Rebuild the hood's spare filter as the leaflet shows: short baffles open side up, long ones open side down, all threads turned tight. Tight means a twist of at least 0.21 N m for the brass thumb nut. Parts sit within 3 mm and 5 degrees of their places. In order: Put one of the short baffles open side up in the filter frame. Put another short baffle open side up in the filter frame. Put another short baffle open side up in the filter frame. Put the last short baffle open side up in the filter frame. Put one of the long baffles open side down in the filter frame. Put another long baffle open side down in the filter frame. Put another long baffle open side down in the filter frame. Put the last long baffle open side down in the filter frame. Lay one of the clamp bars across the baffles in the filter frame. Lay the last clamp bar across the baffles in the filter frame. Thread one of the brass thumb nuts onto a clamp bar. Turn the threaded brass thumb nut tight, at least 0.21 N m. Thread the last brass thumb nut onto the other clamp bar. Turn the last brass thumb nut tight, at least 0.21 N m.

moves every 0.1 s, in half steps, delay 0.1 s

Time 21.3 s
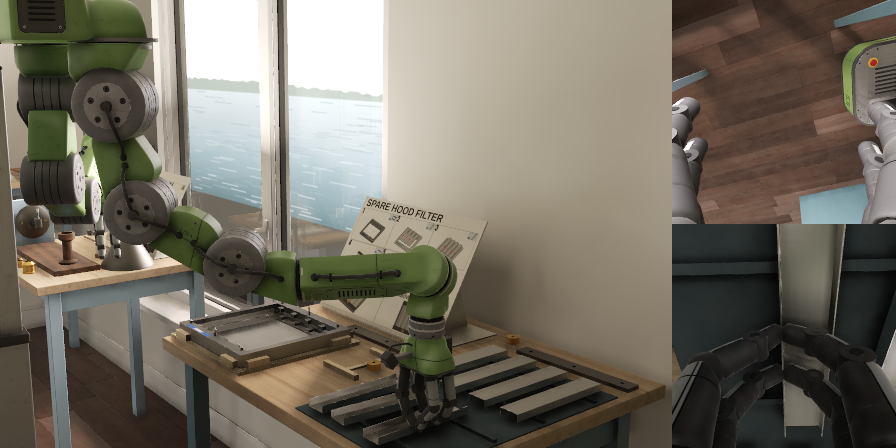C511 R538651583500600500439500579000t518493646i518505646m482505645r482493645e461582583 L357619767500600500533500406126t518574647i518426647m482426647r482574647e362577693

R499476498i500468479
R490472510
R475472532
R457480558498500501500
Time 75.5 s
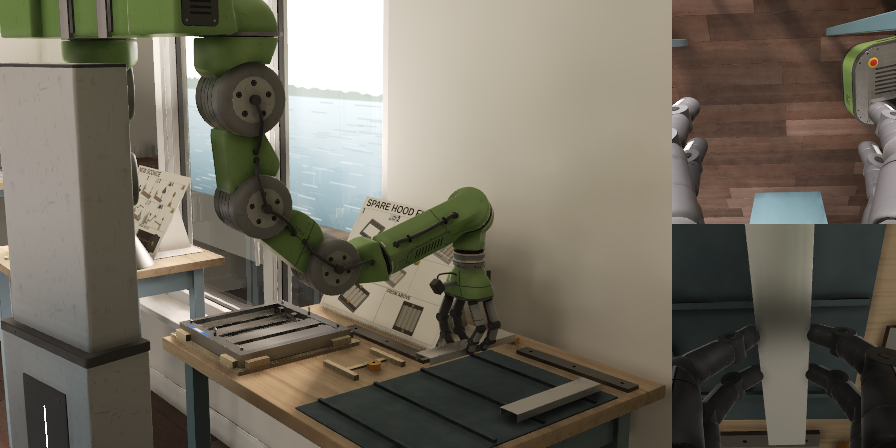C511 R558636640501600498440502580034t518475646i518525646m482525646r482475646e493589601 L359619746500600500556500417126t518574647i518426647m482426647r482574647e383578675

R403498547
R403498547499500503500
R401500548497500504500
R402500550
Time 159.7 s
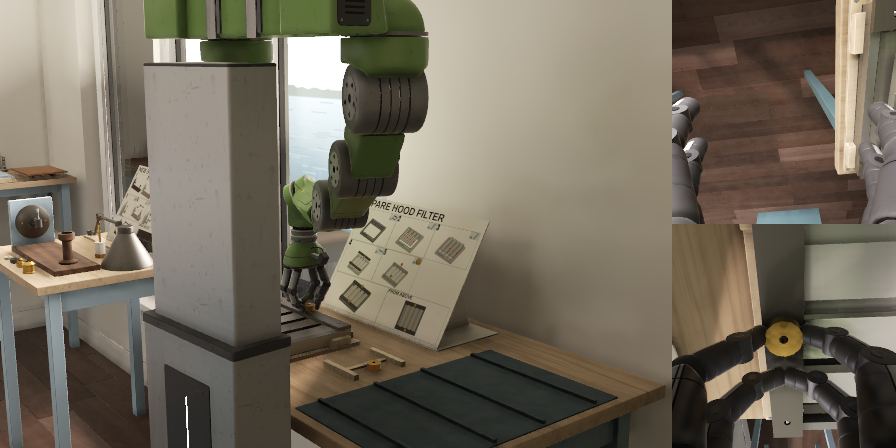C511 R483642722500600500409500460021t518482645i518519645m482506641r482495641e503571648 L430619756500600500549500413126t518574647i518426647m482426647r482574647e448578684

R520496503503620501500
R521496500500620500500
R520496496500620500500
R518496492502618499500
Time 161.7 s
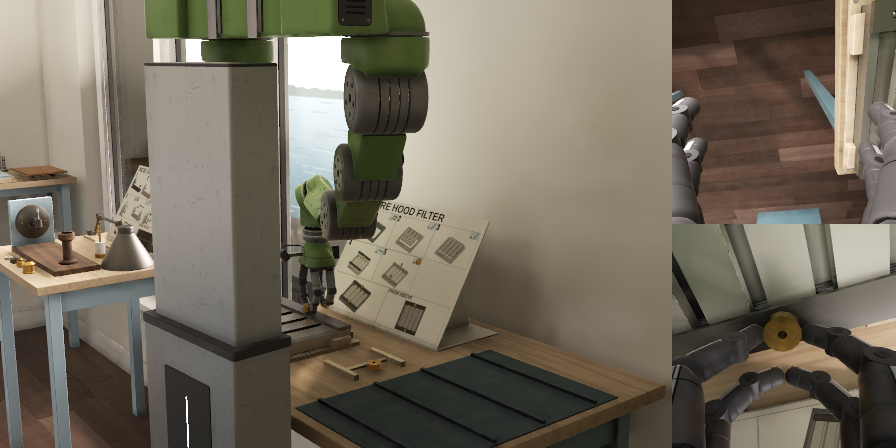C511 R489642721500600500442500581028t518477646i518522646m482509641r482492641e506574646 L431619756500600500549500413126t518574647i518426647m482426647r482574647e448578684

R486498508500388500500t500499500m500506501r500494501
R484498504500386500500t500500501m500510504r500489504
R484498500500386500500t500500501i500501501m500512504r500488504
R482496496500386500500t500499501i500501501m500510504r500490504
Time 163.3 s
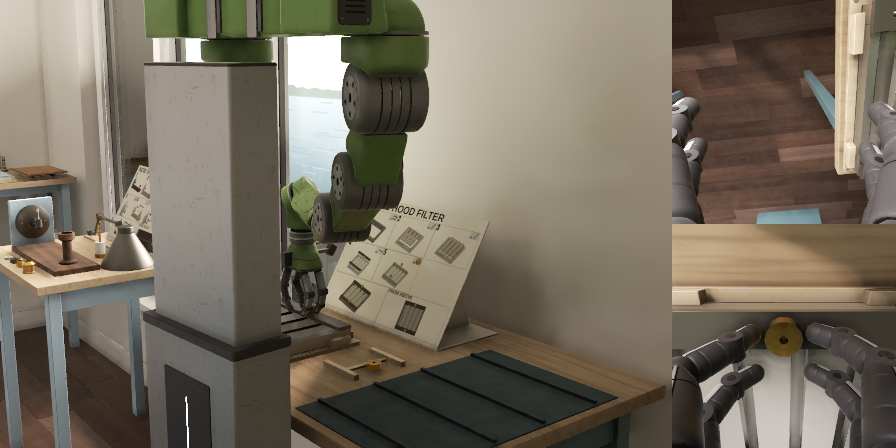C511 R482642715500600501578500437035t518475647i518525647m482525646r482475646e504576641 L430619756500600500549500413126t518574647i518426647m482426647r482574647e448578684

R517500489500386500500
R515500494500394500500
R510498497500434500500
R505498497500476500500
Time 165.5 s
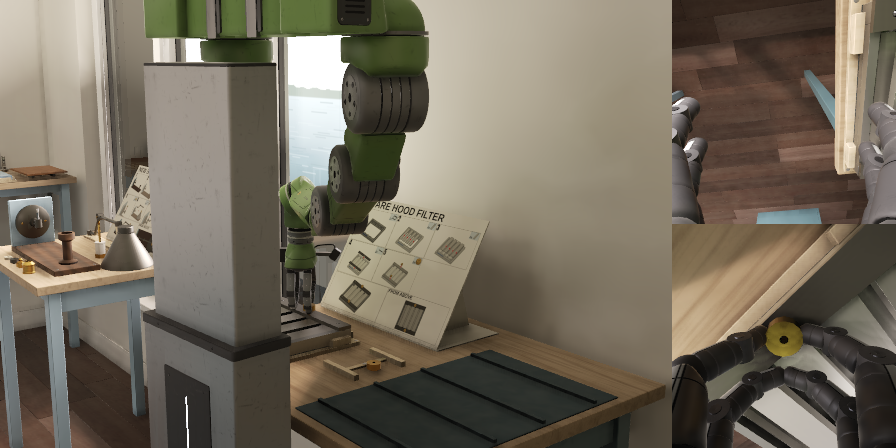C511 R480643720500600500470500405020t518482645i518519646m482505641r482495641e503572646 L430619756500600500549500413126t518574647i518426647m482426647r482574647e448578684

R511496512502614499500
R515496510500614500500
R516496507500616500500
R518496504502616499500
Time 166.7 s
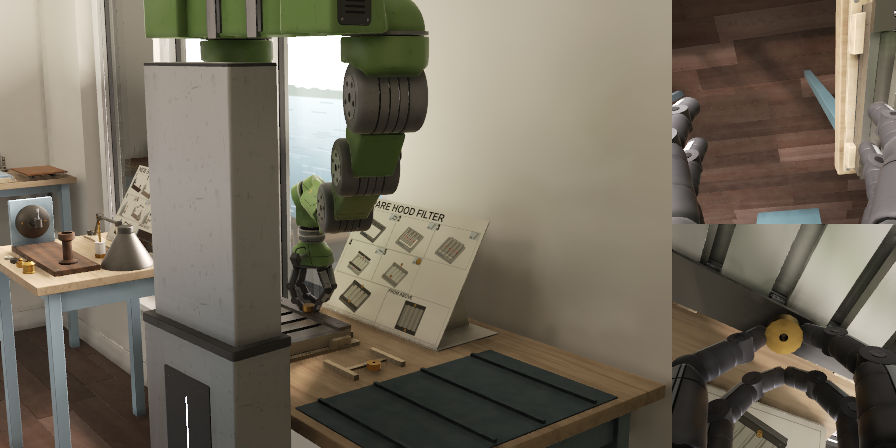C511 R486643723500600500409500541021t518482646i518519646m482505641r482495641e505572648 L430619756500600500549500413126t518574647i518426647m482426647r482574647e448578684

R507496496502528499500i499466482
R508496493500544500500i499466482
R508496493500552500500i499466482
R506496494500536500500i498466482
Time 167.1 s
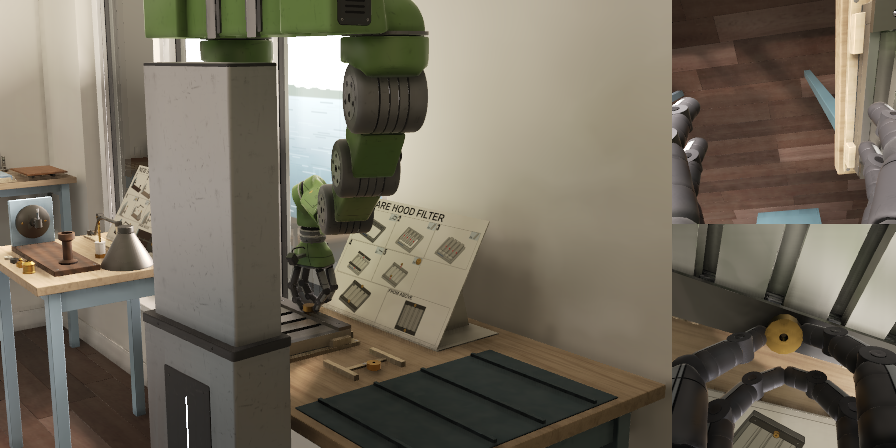C511 R487643722500600500421500562021t518482646i518519646m482505641r482495641e506574647 L430619756500600500549500413126t518574647i518426647m482426647r482574647e448578684

Ri498466482
Ri498466482
Ri498466482
R503498498500504500500i498466482
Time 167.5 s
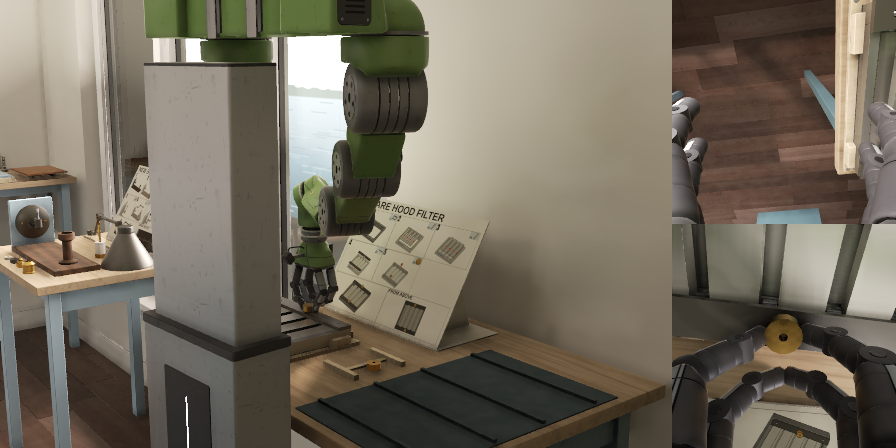C511 R488642722500600500428500569021t517482646i518519646m482505641r482495641e506574646 L430619756500600500549500413126t518574647i518426647m482426647r482574647e448578684

R503496496500516500500i498466482
R504496495500530500500i498466482
R505498493501544502500i498466482
R507498492501552502500i498466482
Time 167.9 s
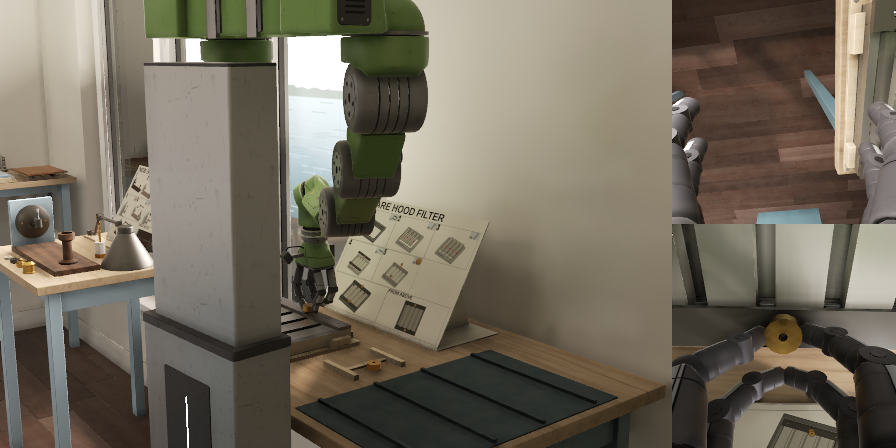C511 R488643721500600500442500582021t517481646i518519646m482505641r482495641e506575646 L430619756500600500549500413126t518574647i518426647m482426647r482574647e448578684

R505496493500538500500i498466482
Ri497467483
Ri497468483
Ri497468483
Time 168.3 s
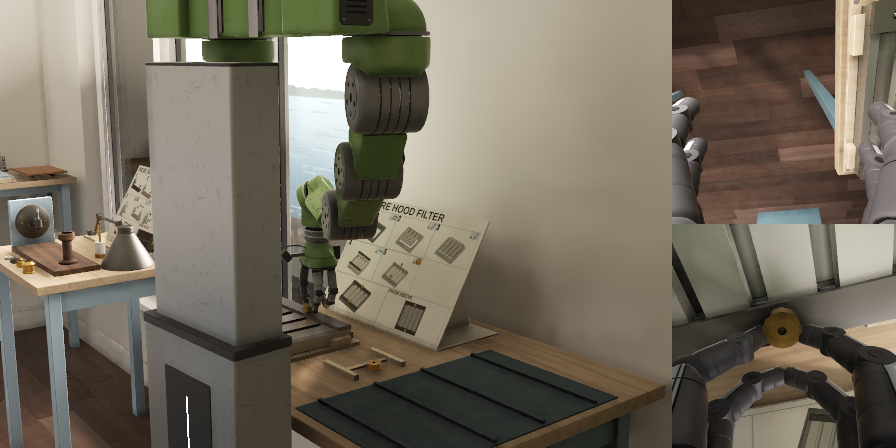C511 R490642721501600501457500590019t518482646i518517645m482505641r482495641e507576645 L431619756500600500549500413126t518574647i518426647m482426647r482574647e448578684

Rt501518493i498475489m500486493r500514493
R494498494t500506498i499491497m500495498r500505498
Rt500499500i500501500m500501500r500499500
Rt500499500m500501500r500499500
Rt500499500i500502500m500502500r500499500
R496498493t500499500i500502500m500502500r500498500
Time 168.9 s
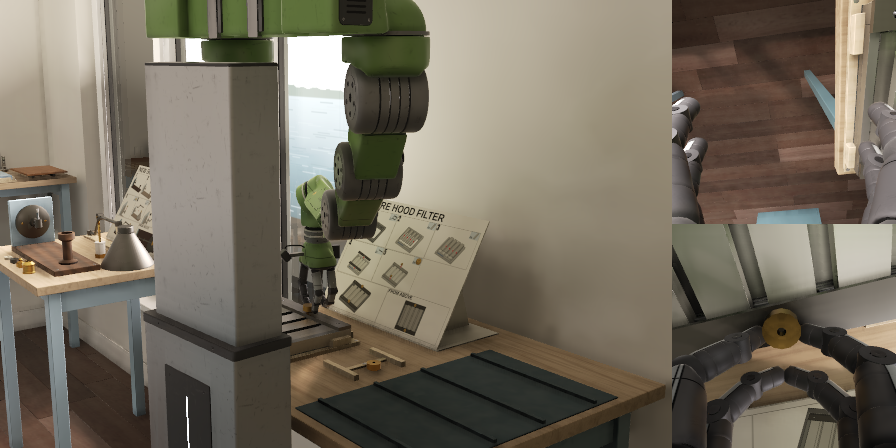C511 R489642721500600501457500590024t517479646i518519646m482507642r482493642e507575645 L430619756500600500549500413126t518574647i518426647m482426647r482574647e448578684

R496496493t501495499i500505500m500508501r500492501
R497492495t501494499i500507500m500513503r500487503
R500486496t501494500m500514504r500486504
R503468496t500498500i500503500m500511503r500489503
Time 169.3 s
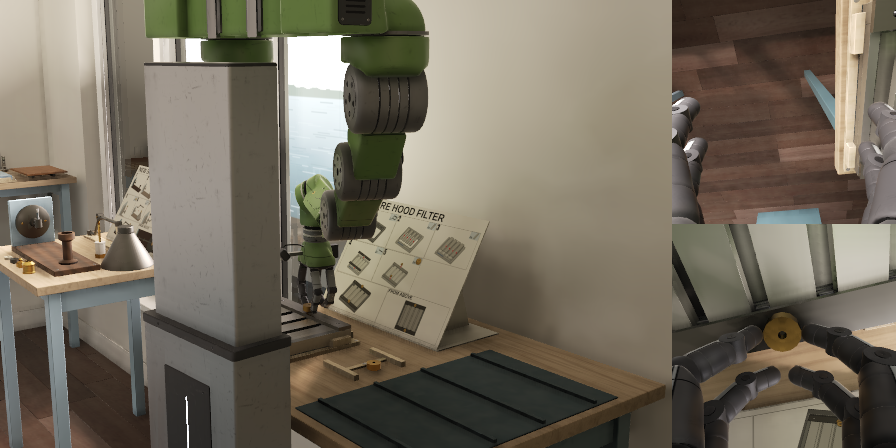C511 R489641721500600500457500590034t518474646i518524646m482516643r482484644e507576645 L430619756500600500549500413126t518574647i518426647m482426647r482574647e448578684

R504452491500496500500t500501501m500507502r500493502
R518450471500476500500m500504501r500496501
R536464446499452498500r500497501
R550480426499434498500
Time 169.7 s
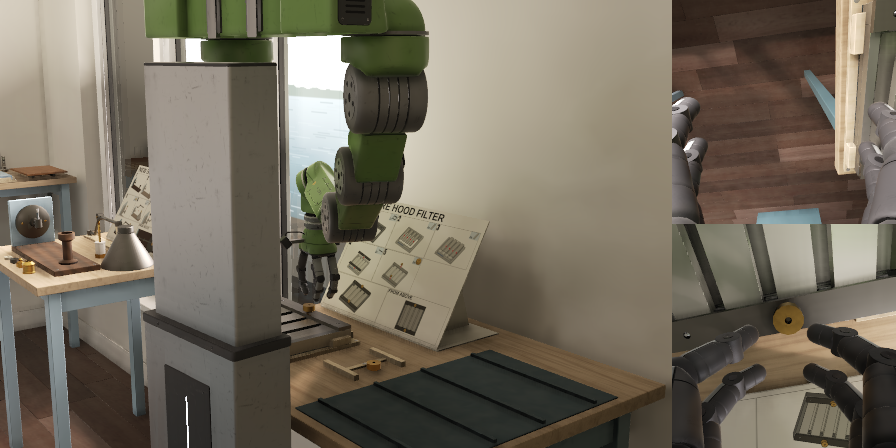C511 R492632717500600501446499584036t518474647i518526646m482525646r482476646e509580639 L430620756500600500549500413126t518574647i518426647m482426647r482574647e448578684

R560494414497426499500i500500501
R563500412497422499500
R563502417499420498500
R567502424498420497500
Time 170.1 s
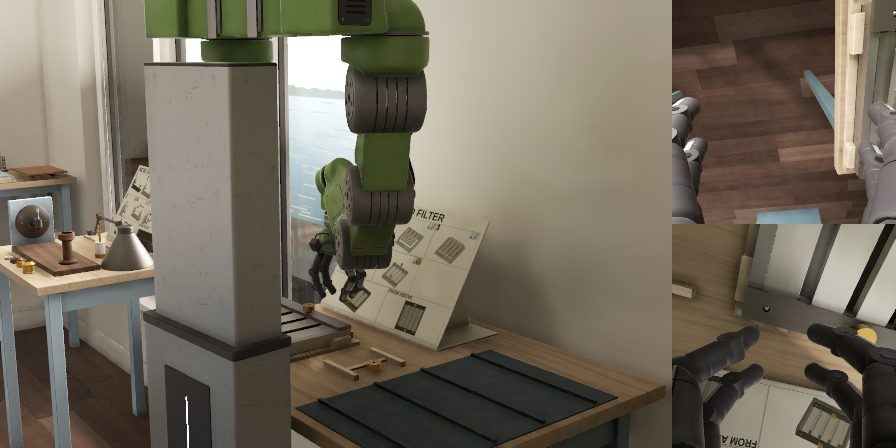C511 R504630700499600502410499544036t518474647i518526647m482525646r482474647e516588622 L430619756500600500549500413126t518574647i518426647m482426647r482574647e448578684

R573502430496420497500
R578502438496420497500
R582502445496420497500
R588500453499420498500
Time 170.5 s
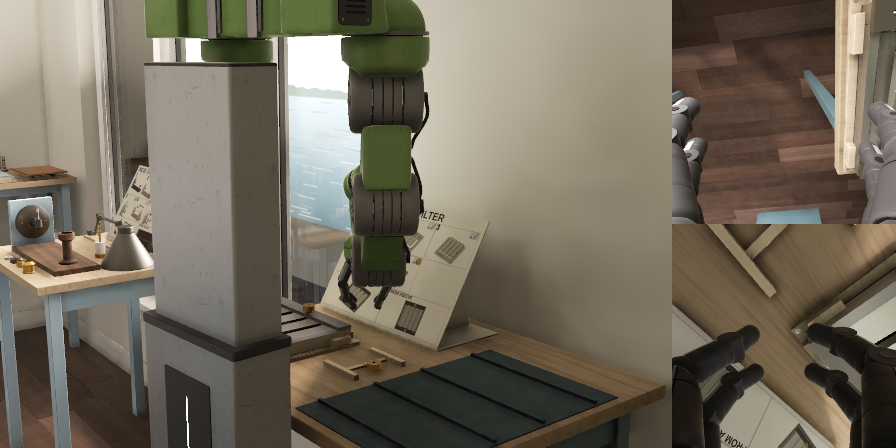C511 R520631686500600501401500486036t518474647i518526647m482525646r482474647e521589610 L430619756500600500549500413126t518574647i518426647m482426647r482574647e448578684

R595502461499420498500
R597502469499420498500
R600500474498420497500
R602500478498422497500
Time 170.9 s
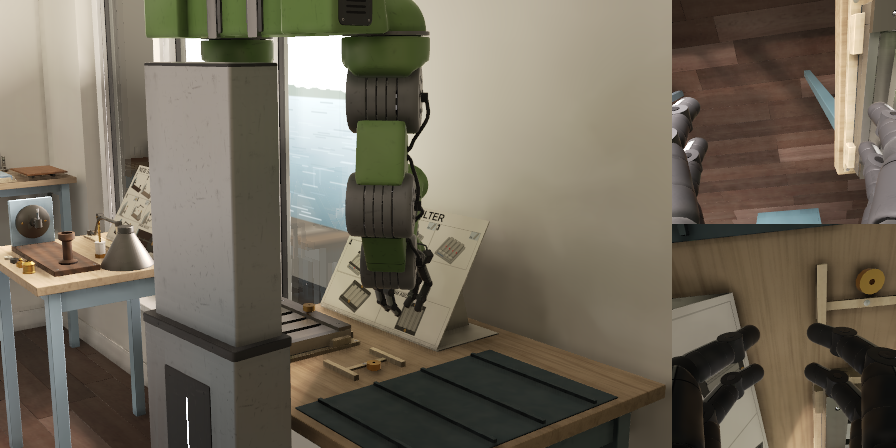C511 R540631679499600501426500433036t518474647i518526647m482525646r482474647e526587605 L430619756500600500549500413126t518574647i518426647m482426647r482574647e448578684

R599500481499426498500
R583500484501438497500
R558498486501454497500
R531500490499474498500
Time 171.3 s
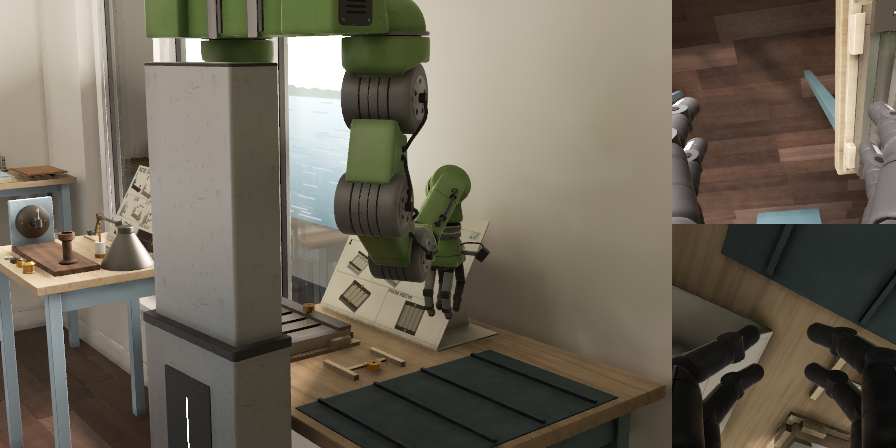C511 R560631675500600501467500406036t518474647i518526647m482525646r482474647e530584606 L430619756500600500549500413126t518574647i518426647m482426647r482574647e448578684

hold
hold
hold
hold
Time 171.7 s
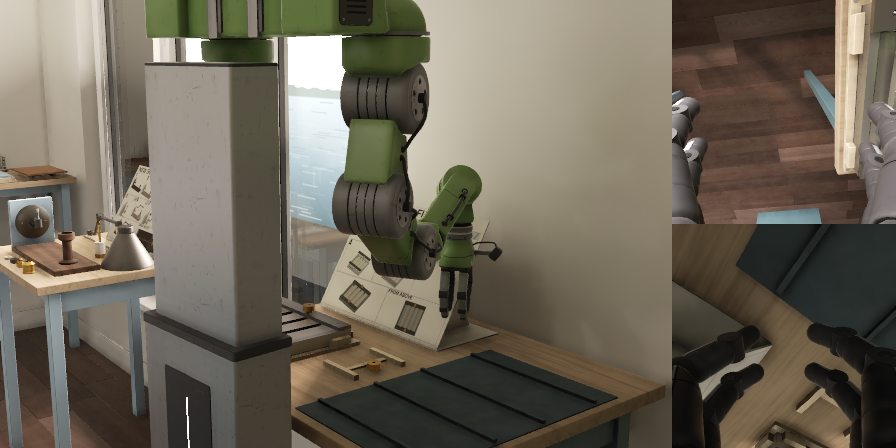C511 R562631675500600500474500403036t518474647i518526647m482525646r482474647e530584606 L430619756500600500549500413126t518574647i518426647m482426647r482574647e448578684

hold
B493503500
B481508500
R495496496502500499500 B467513500
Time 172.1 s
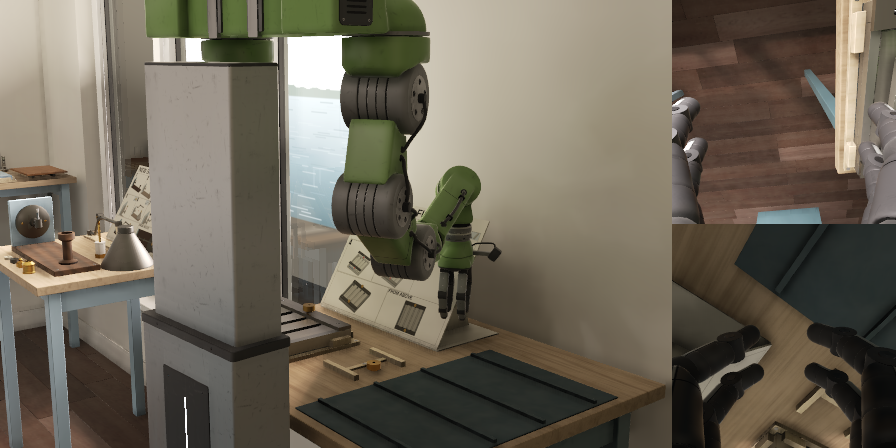C511 R560632674499600500474500403036t518474647i518526647m482525646r482474647e527584605 L428619755499600500548500413126t518574647i518426647m482426647r482574647e445578683

B456517500
B448520501
B445522501
B445522500
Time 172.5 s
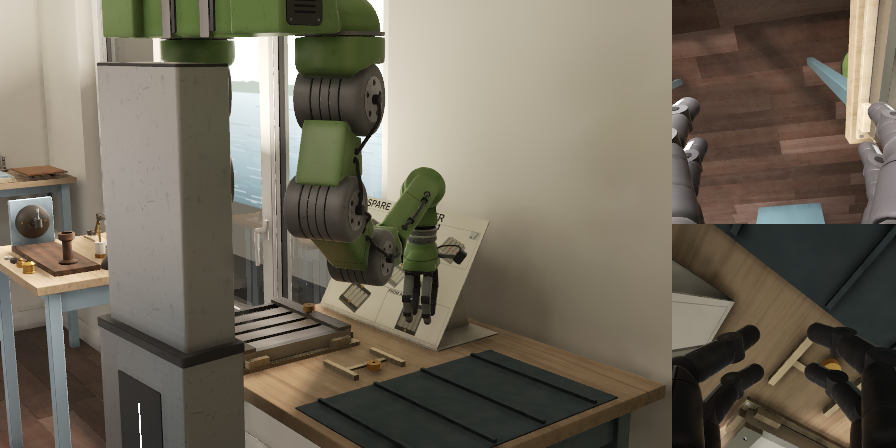C511 R536630665501600501474501403036t518474647i518526647m482525646r482474647e505584596 L404619746500600500549500413126t518574647i518426647m482426647r482574647e423578674

B448520500
B455517500
B466513500
B479508500
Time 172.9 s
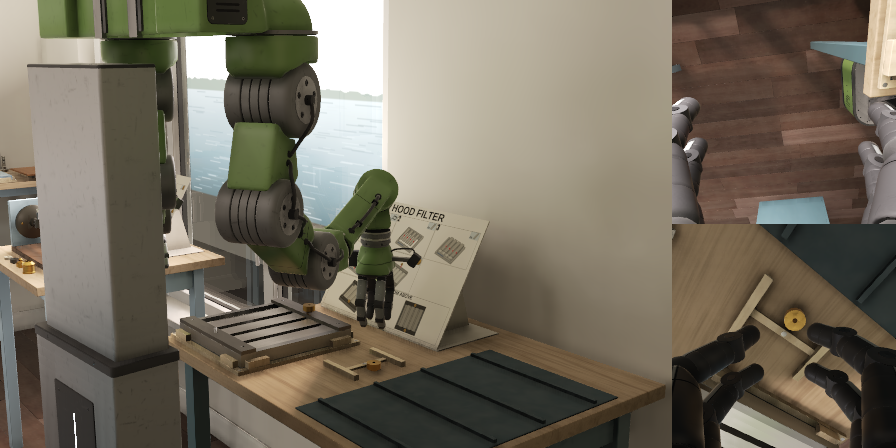C511 R517630658501600501474501403036t518474647i518526647m482525646r482474647e486584589 L385619739500600500549500413126t518574647i518426647m482426647r482574647e404578667

hold
hold
hold
hold
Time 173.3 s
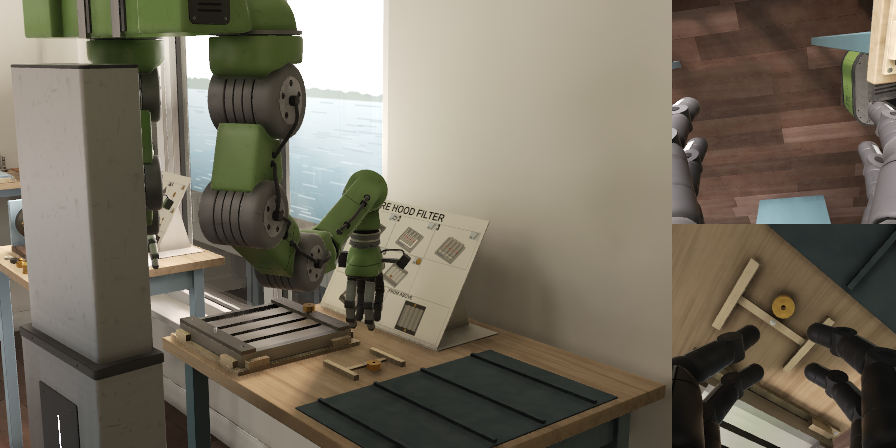C511 R516631657500600500474501403036t518474647i518526647m482525646r482474647e484584588 L384619738500600500549500413126t518574647i518426647m482426647r482574647e402578666

hold
hold
hold
hold
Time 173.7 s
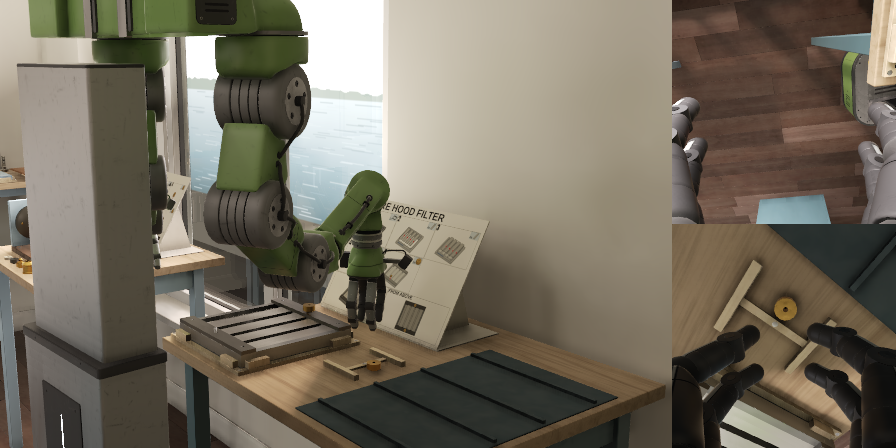C511 R515631657501600501474501403036t518474647i518526647m482525646r482474647e484584588 L383619738500600500549500413126t518574647i518426647m482426647r482574647e402578666

hold
R502506499
R496532500
R488560500 L498498497
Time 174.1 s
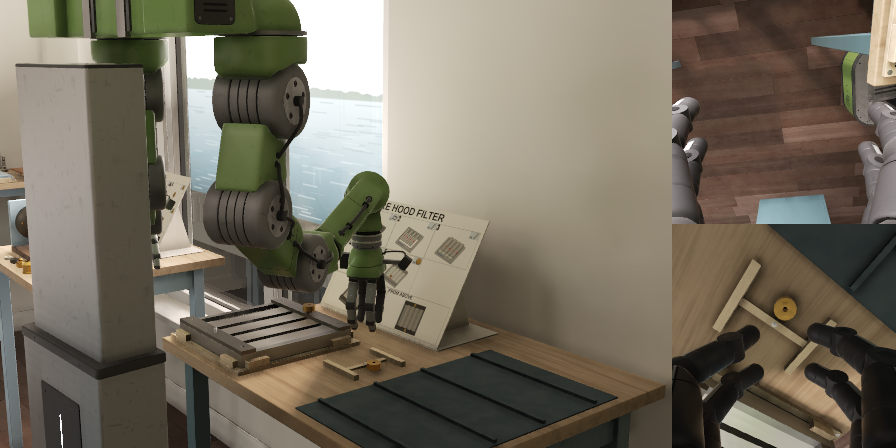C511 R515634658500600500474500403036t518474647i518526647m482525646r482474647e484585588 L384619739500600500549500413126t518574647i518426647m482426647r482574647e402578667

R488566500
R490558499
R495534498
hold
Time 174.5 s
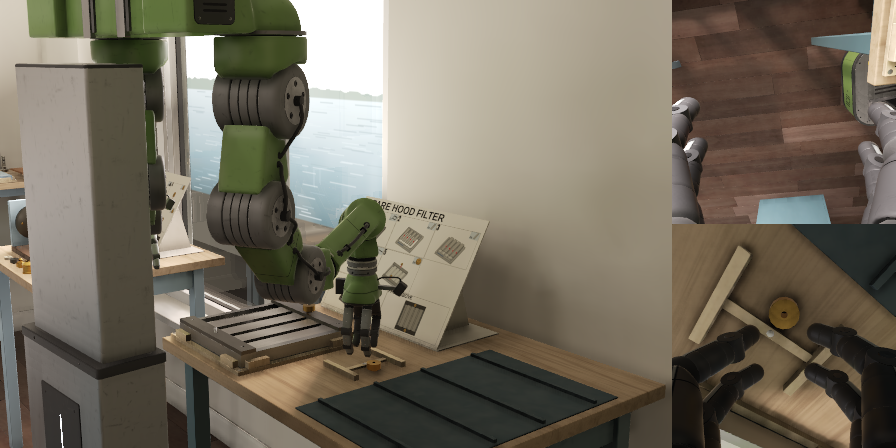C511 R513646658500600500474500403036t518474647i518526647m482525646r482474647e483589587 L384619738500600500549500413126t518574647i518426647m482426647r482574647e402578666

hold
hold
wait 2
R499498498
R497498499
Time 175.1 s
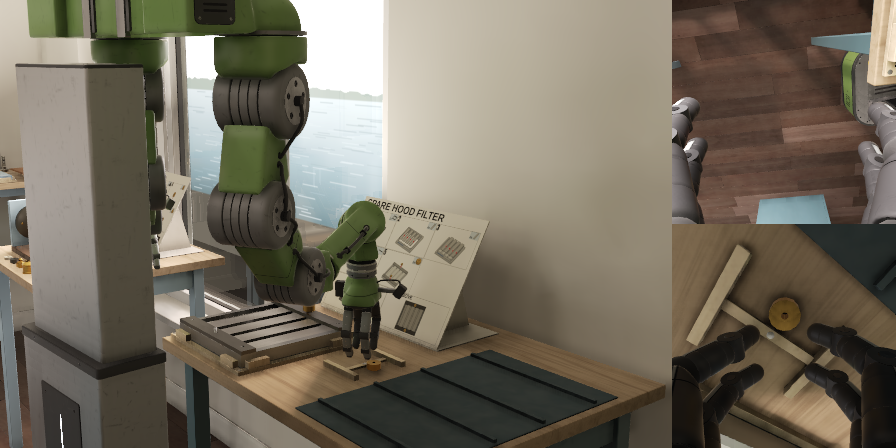C511 R513646658500600500474501403036t518474647i518526647m482525646r482474647e483589587 L384619738500600500549500413126t518574647i518426647m482426647r482574647e402578667

hold
hold
hold
R500488496t500495500i500505500m500506501r500495500
R501478497500502500500t500490500i500510500m500511501r500490500
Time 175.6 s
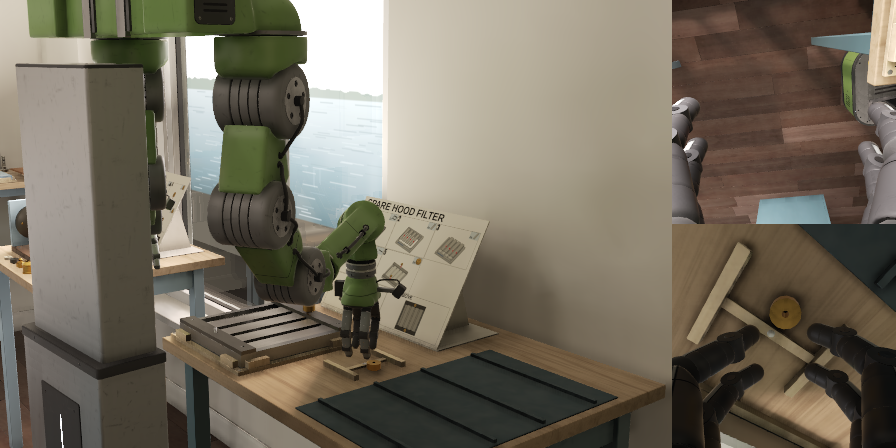C511 R513645658500600500474500403036t518474647i518526647m482525646r482474647e483589587 L384619739500600500549500413126t518574647i518426647m482426647r482574647e402578667

R505480497500510500500m500510500r500490500
R509490495500518500500
R511508496500518500500
R510524497500514500500
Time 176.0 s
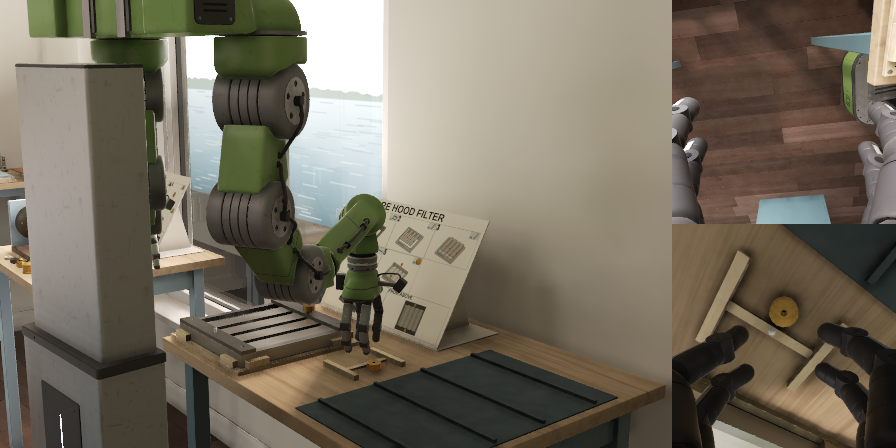C511 R514642658500600501466501406055t518464647i518535647m482535647r482465647e483589587 L384619738500600500549500413126t518574647i518426647m482426647r482574647e402578667

R505520497m500501500
R500508496500502500500
R498500497
hold
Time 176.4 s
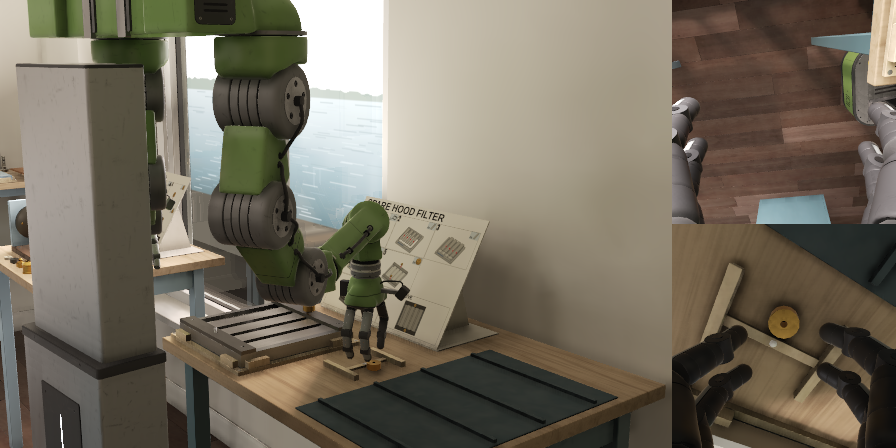C511 R515646658500600500461500408056t518464647i518536647m482536646r482464647e483589587 L384619739500600500549500413126t518574647i518426647m482426647r482574647e402578667

R499500498t500503500i500497500m500497500r500503500
R499514498t500509500i500491500m500492500r500509500
R499528498t500512500i500488500m500488500r500512500
R502528499t500512500i500487500m500488500r500512500
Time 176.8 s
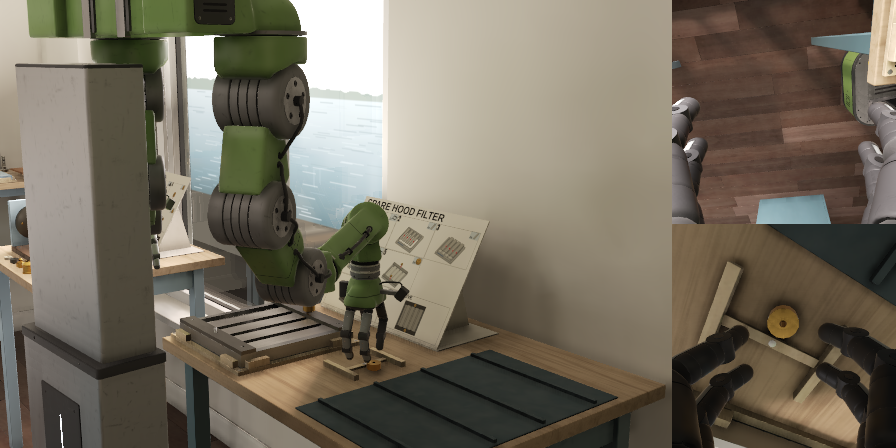C511 R515648658500600500462500408046t518469647i518531647m482532647r482468647e483590587 L384619738500600500549500413126t518574647i518426647m482426647r482574647e402578667

R501524497t500513500i500487500m500488500r500513500
R501516497t500506500i500494500m500489500r500511500
R498510497t500506500i500494500m500495500r500506500
Rt500500499i500498499m500495500r500504499
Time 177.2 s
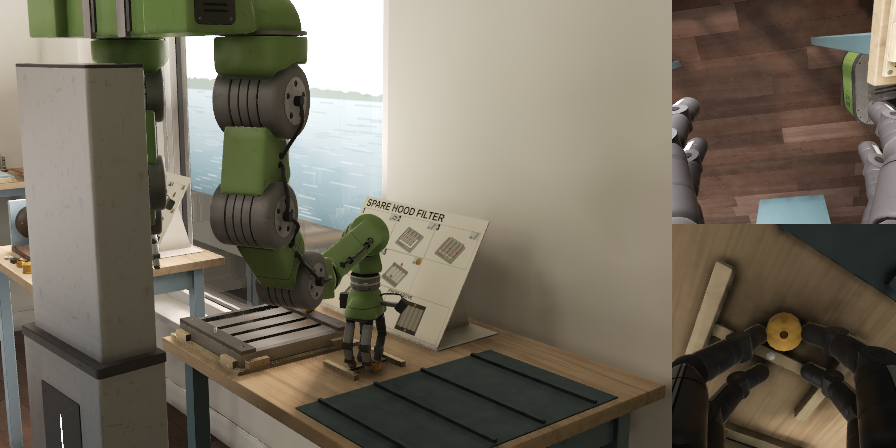C511 R515652658500600500461500408024t518481647i518521648m482519646r482482647e483591587 L384619738500600500549500413126t518574647i518426647m482426647r482574647e402578667

Rt500507498i500491497m500494499r500507498
Rt500516494i500479491m500483493r500518492
Rt500523490i500470485m500474487r500527486
Ri500470486m500477488r500522488
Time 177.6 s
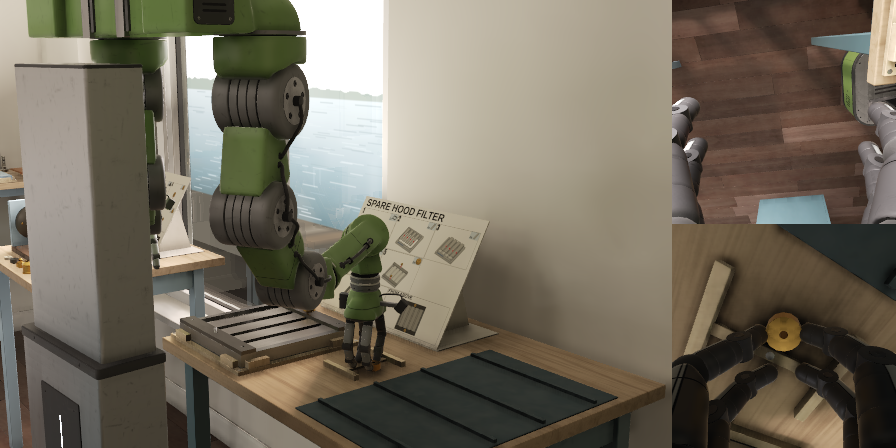C511 R515653658500600500462500408021t518482647i518519647m482510643r482494643e483591587 L384619738500600500549500413126t518574647i518426647m482426647r482574647e402578667

Rt500519492i500472488m500487494r500512494
Rt500516493i500475490m500490496r500509496
Ri500476490m500491496r500508496
R501494497t500515494i500477491
R499468498m500492496r500507496
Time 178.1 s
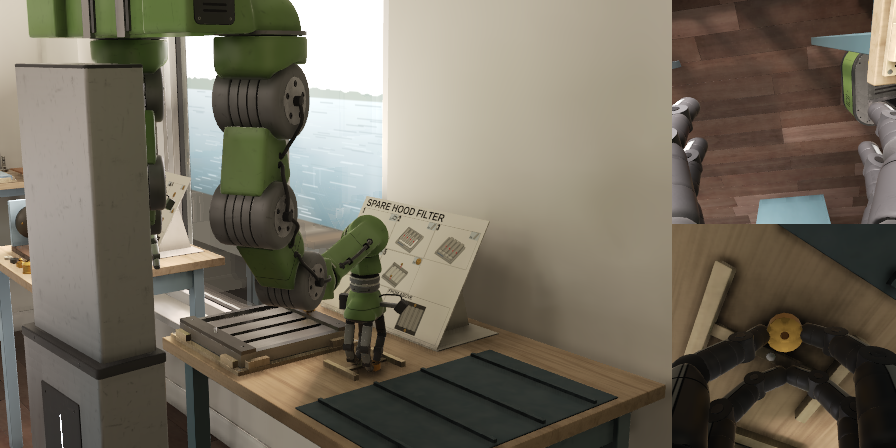C511 R515652658501600500461500408021t518483646i518519647m482507642r482496642e483591587 L384619738500600500549500413126t518574647i518426647m482426647r482574647e402578667

R495440498500496500500i500478491m500492497r500507497
R471428502500478500500t500515494m500493497
R445434508500456500500r500507497
R420460513498438501500
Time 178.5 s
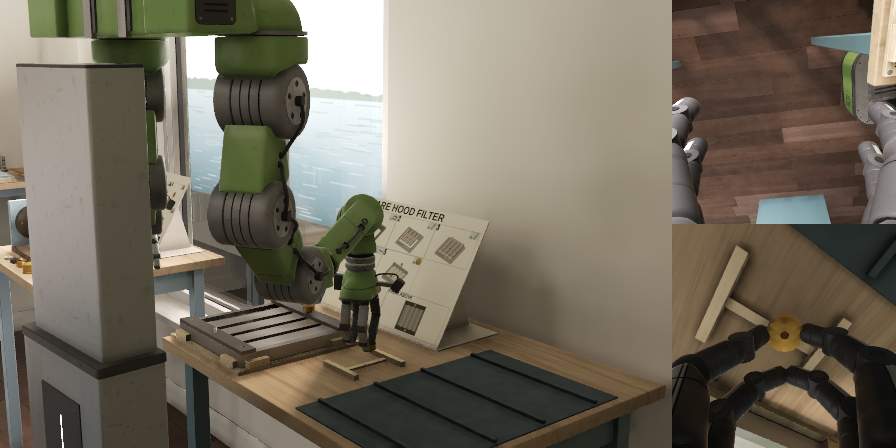C511 R509639659501600501477501403021t518482646i518519647m482507642r482496642e482588587 L384619738500600500549500413126t518574647i518426647m482426647r482574647e402578667

R404482517498424501500t500514495i500479492r500506497
R401494519500420500500
R401496519501420502500
R401496519499420503500i500480492m500494497
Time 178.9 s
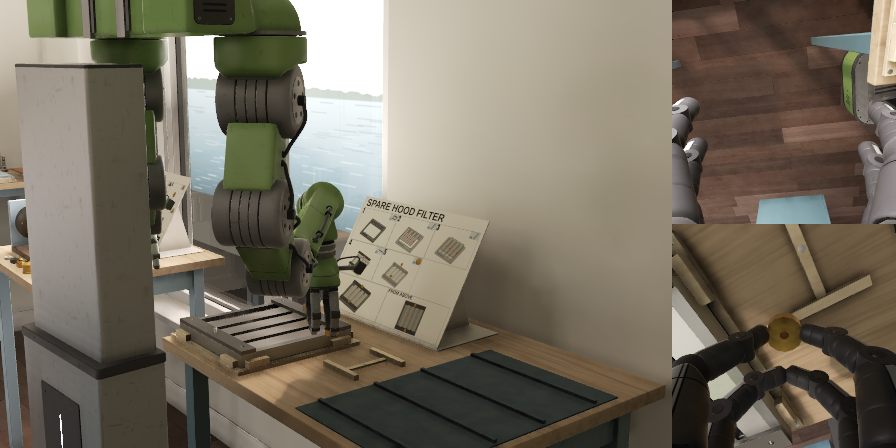C511 R488637663501600500534500406021t518482647i518519647m482507642r482495642e477586587 L384619739500600500549500413126t518574647i518426647m482426647r482574647e402578667

R401494519501420502500t501514495m500495498r500505498
R400496517501420502500t501513495i500481493
R398496518501420502500r500504498
R399494520501420502500t500513495i500482493m500495498
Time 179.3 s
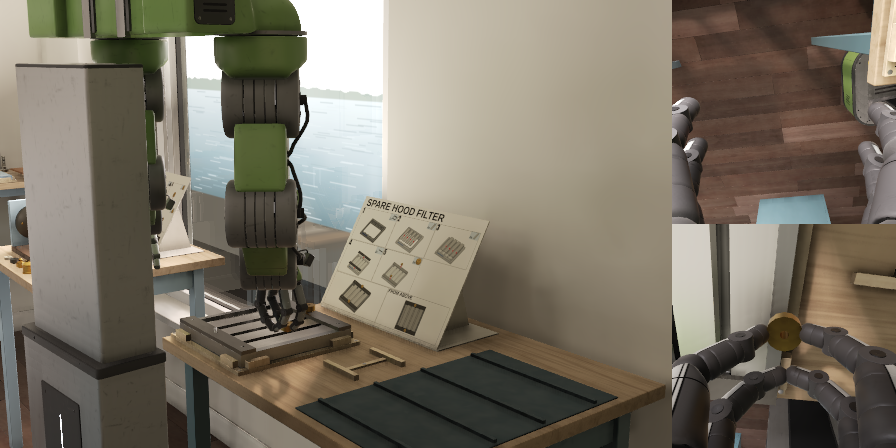C511 R466636668501600500581499442021t519482647i518519647m482508643r482495642e473584591 L384619738500600500549500413126t518574647i518426647m482426647r482574647e402578666

R401494519501420502500m500496498
R402496518501420502500r500504498
R404496517501424502500
R422498512501440502500
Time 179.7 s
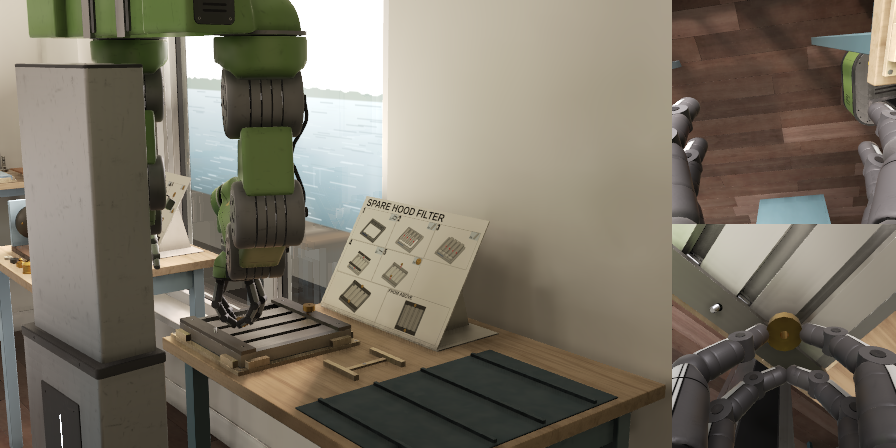C511 R445636672501600500600499498021t519482647i518519647m482508643r482495642e466580598 L384619739500600500549500413126t518574647i518426647m482426647r482574647e402578666

R446502510501458502500
R474502503501478502500
R492500498
hold
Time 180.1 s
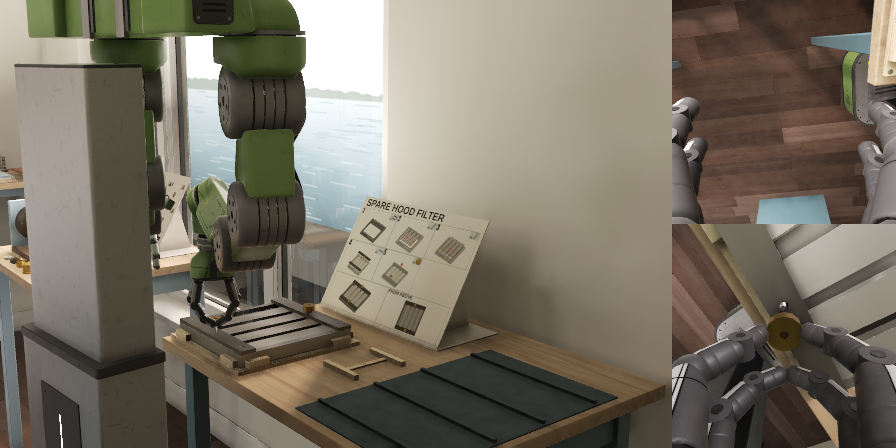C511 R438636673500600500598500518021t519482647i518519647m482508643r482495642e463579601 L384619739500600500549500413126t518574647i518426647m482426647r482574647e402578666

hold
R499498510
R496496518
R498496517
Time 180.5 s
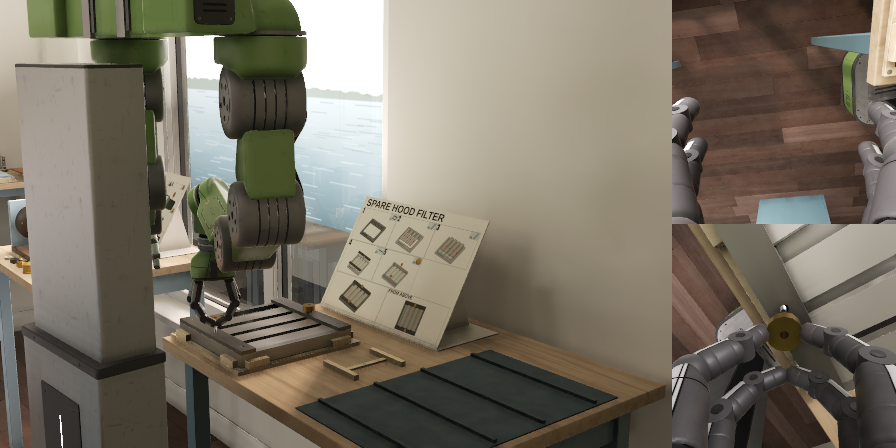C511 R437636676500600500598500517021t519482647i518519647m482508643r482495642e462579603 L384619738500600500549500413126t518574647i518426647m482426647r482574647e402578666

R499498510
R499506503
R499512498
R501514497
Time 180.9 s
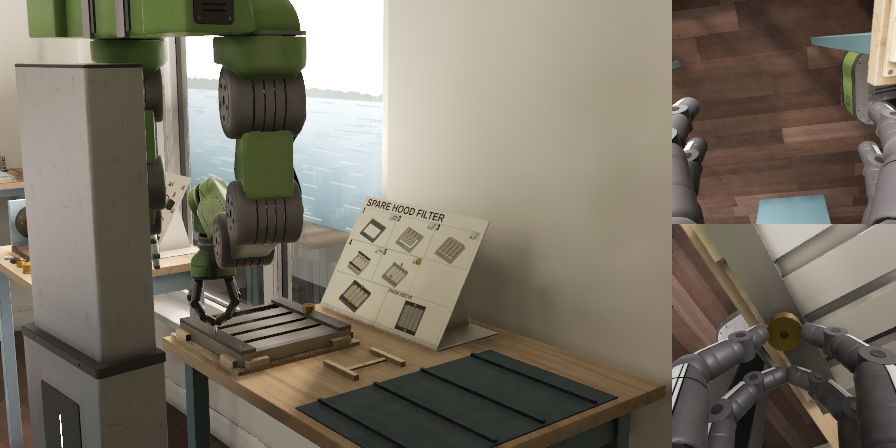C511 R437638677500600500598500517021t519482647i518519647m482508643r482495642e462579604 L384619739500600500549500413126t518574647i518426647m482426647r482574647e402578666

R501512497
R501510497
R500512496i501482494
R500512496i501481494m500495498
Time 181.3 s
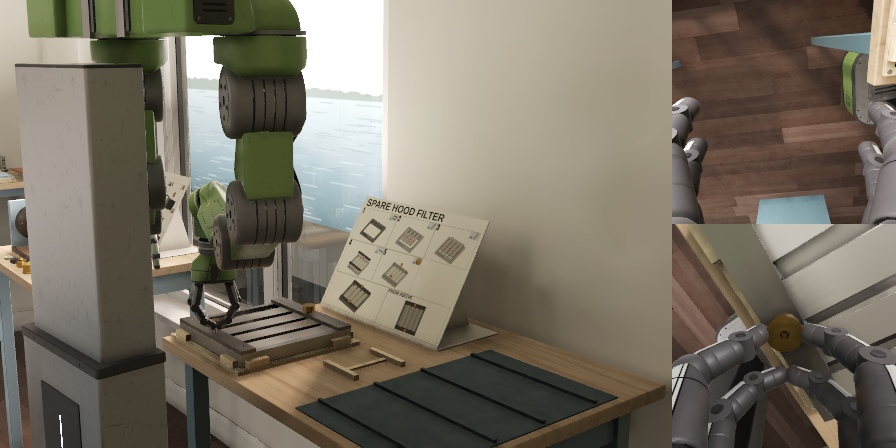C511 R437639678500600501598500517021t519483646i518520647m482508643r482495642e462579604 L384619738500600500549500413126t518574647i518426647m482426647r482574647e402578666

Rt500513495i501480493m500494498r500505498
Ri501480492m500494497r500506497
Ri501481493
R502500499500502500500t500516493i501478491m500492496r500508496
R499500498500516500500t500519492i501474489m500488494r500511494
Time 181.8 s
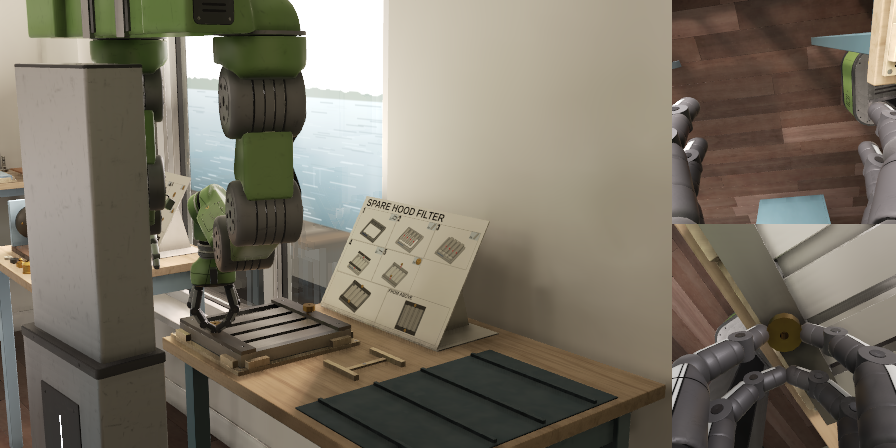C511 R437641677500600500599500517021t518482647i518519647m482507642r482495642e462580604 L384619738500600500549500413126t518574647i518426647m482426647r482574647e402578666

R495500498500538500500i501473488r500512493
R488500500500570500500t500520491i501473488m500487493r500513493
R486500503500598500500i501473488m500487494
R485500506500610500500i501473488r500512494
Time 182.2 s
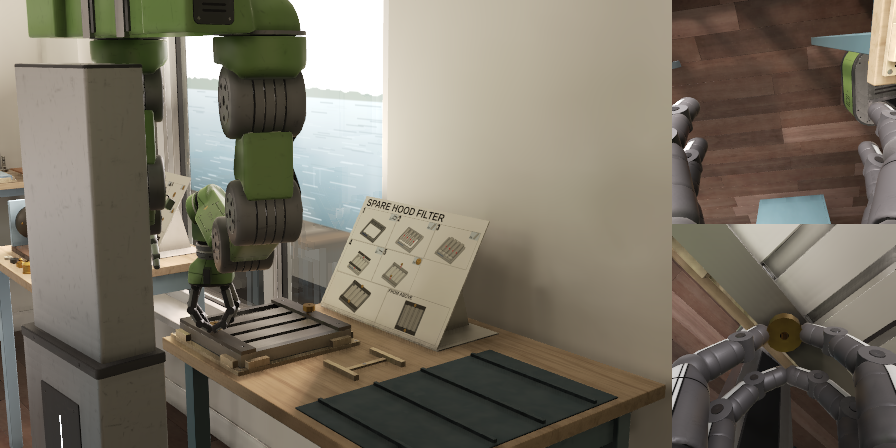C511 R435641677500600500598500479021t518483646i518519647m482507642r482496642e461581605 L384619738500600500549500413126t518574647i518426647m482426647r482574647e402578666

R486500508500610500500i501473488
R488500511500610500500i501472488
R492500514501612502500i501472488r500513493
R494500515501612502500i501472488
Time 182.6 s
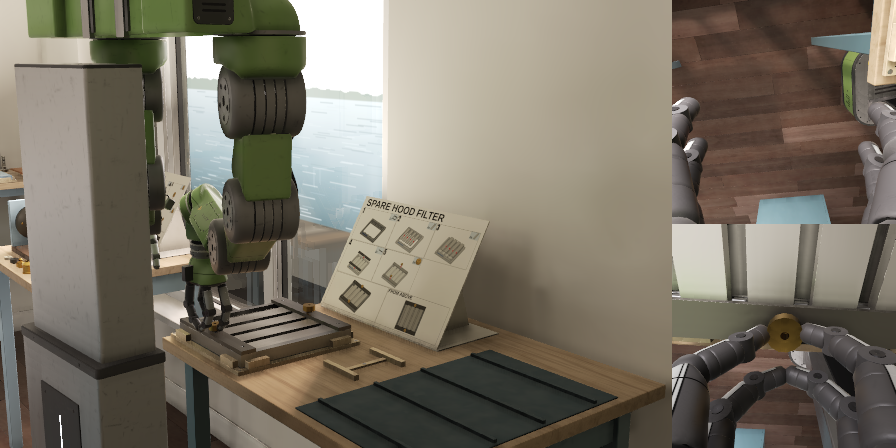C511 R432641680500600500551500414021t518483646i518520647m482507642r482496642e459582608 L384619738500600500549500413126t518574647i518426647m482426647r482574647e402578666

R498500517500612500500i501472488
R503500517500612500500i501472488
R506500515501612502500i501472488
R510500513503612501500t500519492i501472488
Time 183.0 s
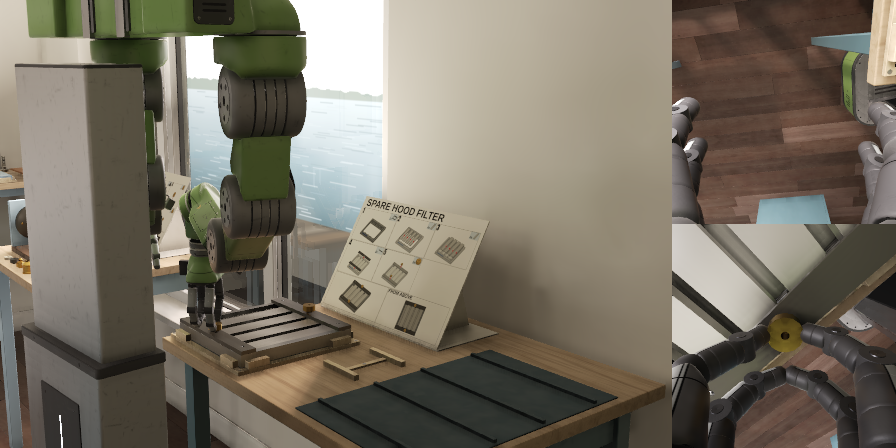C511 R432641683500600500470500405021t518483646i518520647m482507642r482496642e459582611 L384619738500600500549500413126t518574647i518426647m482426647r482574647e402578666

R511500512500612500500i501472488
R515500510500610500500i501472488
R517500506500610500500i501473488r500512494
R518500504502612499500i501472488
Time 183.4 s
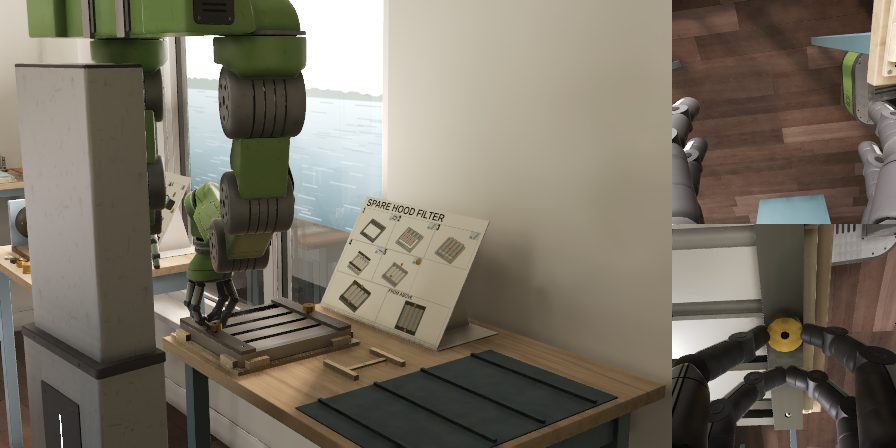C511 R435641686500600500409500458021t518483646i518520647m482507642r482496642e459583613 L384619738500600500549500413126t518574647i518426647m482426647r482574647e402578666

R518500499502612499500i501472488
R518500495503612501500i501473488
R517500493501612502500i501473488
R515500489500610500500i501473489m500488494
